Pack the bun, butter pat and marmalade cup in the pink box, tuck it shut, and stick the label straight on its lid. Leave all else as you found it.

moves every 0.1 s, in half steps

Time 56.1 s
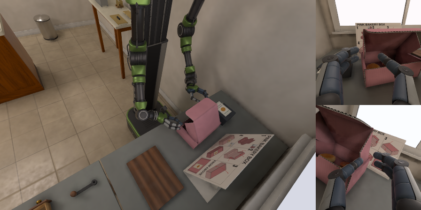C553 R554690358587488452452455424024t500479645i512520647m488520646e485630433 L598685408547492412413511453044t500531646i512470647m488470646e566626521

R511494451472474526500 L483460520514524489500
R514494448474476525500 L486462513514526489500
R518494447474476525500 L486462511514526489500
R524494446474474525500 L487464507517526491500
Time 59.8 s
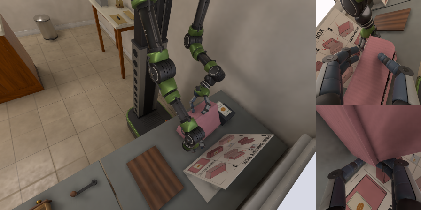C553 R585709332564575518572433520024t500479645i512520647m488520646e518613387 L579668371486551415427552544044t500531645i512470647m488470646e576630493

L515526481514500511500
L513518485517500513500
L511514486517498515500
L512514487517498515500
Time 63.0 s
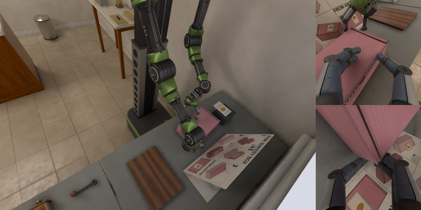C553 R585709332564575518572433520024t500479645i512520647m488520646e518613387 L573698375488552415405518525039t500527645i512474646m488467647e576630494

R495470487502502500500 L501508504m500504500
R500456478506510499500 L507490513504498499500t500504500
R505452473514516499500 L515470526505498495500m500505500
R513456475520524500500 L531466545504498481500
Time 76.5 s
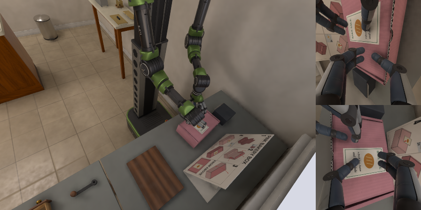C553 R588695367565575514558463428044t500469645i512530647m488530646e505626410 L594696386535574443461567563015t500516645i512483647m488483646e576630491

R490510545 Lt500510503
R512510538 Lt500511503
R531508520
R541508500t500488502
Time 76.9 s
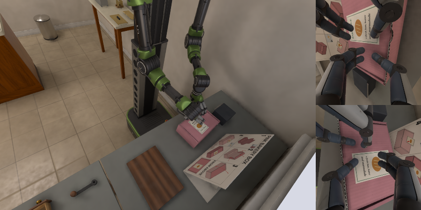C553 R587695373566575511555463425046t500467645i512530647m488530646e502627414 L594696386536574443461567563016t500516645i512483647m488483646e576630491

R550508474t500490502 Lt500512503
R554508455
R558510442t500496502
R559512435t500501501 L500508502500500502500t500512503
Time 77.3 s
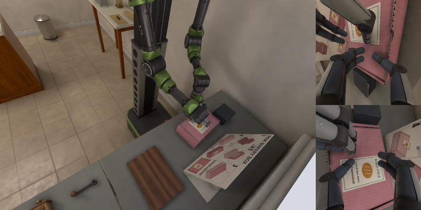C553 R595694368565575513555465425055t500458646i512530647m488530646e510624406 L594696385536574443461567563016t500517645i512483647m488483646e576630491

R556514434t500504501
R553514437t500508501 Lt500513503
R534514444t500508501
R515512452t500508501
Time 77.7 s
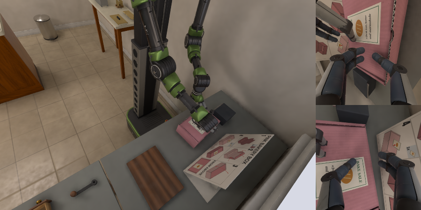C553 R604694358565575513555465424049t500464646i512530647m488530646e521616395 L594696385535574442461567563017t500517645i512483647m488483646e576630491

R492512459t500506500 L498510502
R474510462t500505500 Lt500513504
R464508462
R460508465
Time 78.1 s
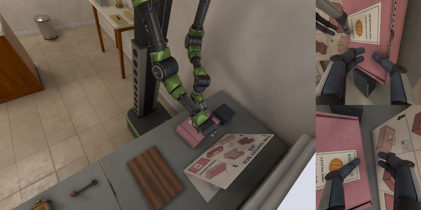C553 R601694351566575511555464424040t500473646i512530647m488530646e521614391 L594696385535574443461567563017t500517645i512483647m488483646e576630491

R458506476t500497500
R457504490t500495500 Lt500514503
R454506515t500494500
R450506536t500492501
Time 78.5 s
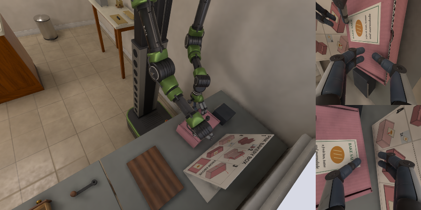C553 R595695349566574511554463425039t500474645i512530647m488530646e517616392 L594696385535574443461567563017t500517645i512483647m488483646e576630492

R445506554t500492501 Lt500515503
R443506562t500491501
R443506564t500490501
R447508561t500490502
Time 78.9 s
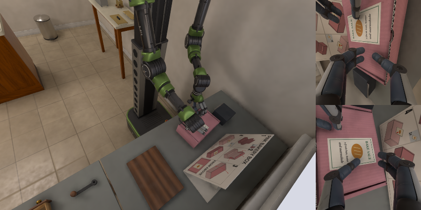C553 R586695358566575510554462425041t500472645i512530647m488530646e507624404 L594696385535574443461567563017t500517645i512483647m488483646e576630491

R452508556t500490502
R459508549 Lt500515503
R470508534t500490502
Rt500489502
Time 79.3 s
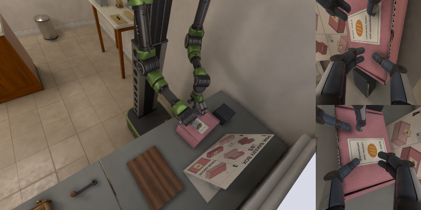C553 R579695365566574510554462425042t500471645i512530647m488530646e500627412 L594696385535574443461567563017t500518645i512483647m488483646e576630491

Lt500516504
hold
Rt500488501
hold
R497492505t500487501 L500500502t500522502i500494500m500494500
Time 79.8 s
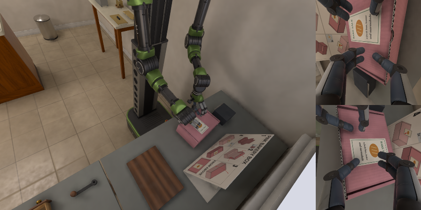C553 R579695366566574510554462425043t500470645i512530647m488530646e500627413 L594695385535574443461567563018t500518645i512483647m488483646e576630491

R497468505 L500482502t500524502
R501458494500506498500 L497460505t500524502
R512466477501516494500t500500501 L492442512t500519501i500497500
R515476460505528493500t500508500 L482430522t500510500
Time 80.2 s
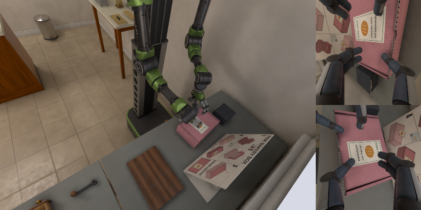C553 R580690364567573507550462422053t500460647i512530647m488530646e499628414 L593688386535574443461567563047t500541647i512477647m488478646e576630493

R513474442509538492500t500509499 L470424534t500490499
R506460427513542493500t500507499 L465432541t500484498
R498442419515544495500 L469444537t500485498
R491436422516540497500 L479462527t500491499
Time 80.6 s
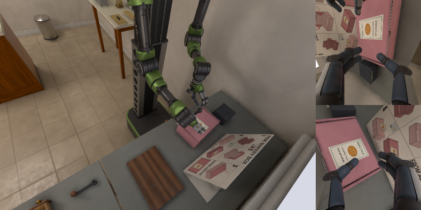C553 R581682351570571496528467410045t500468646i512530647m488530646e500627410 L588677392535574443461567563033t500527646i512477647m488477646e576630498

R483442436516534497500 L489480514
R485458456512522498500
R490478480506512499500
hold
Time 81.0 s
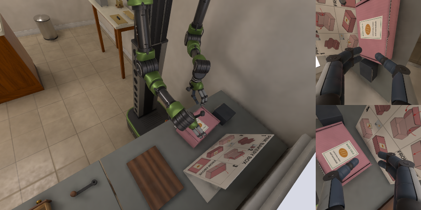C553 R579676344570571491515473405044t500469646i512530647m488530646e500626407 L587676393535574443460567563030t500524646i512477647m488477646e576630500

hold
R500498502500500500500
hold
hold
hold
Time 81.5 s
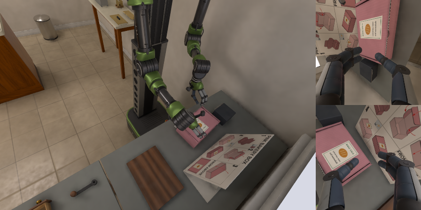C553 R579676344570571491515473405044t500469646i512530647m488530646e500626407 L587676393535574443460567563030t500524646i512477647m488477646e576630500

hold
hold
hold
hold
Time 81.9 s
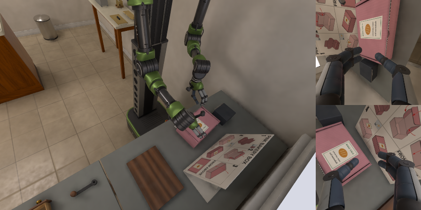C553 R579676344570571491515473405044t500469646i512530647m488530646e500626407 L587676393535574443460567563030t500524646i512477647m488477646e576630500

hold
R498500502
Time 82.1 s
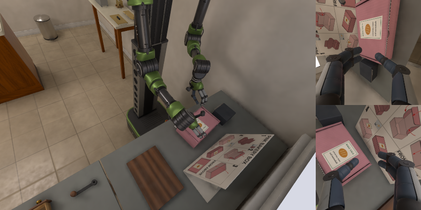C553 R579676344570571491515473405044t500469646i512530647m488530646e500626407 L587676393535574443460567563030t500524646i512477647m488477646e576630500

done
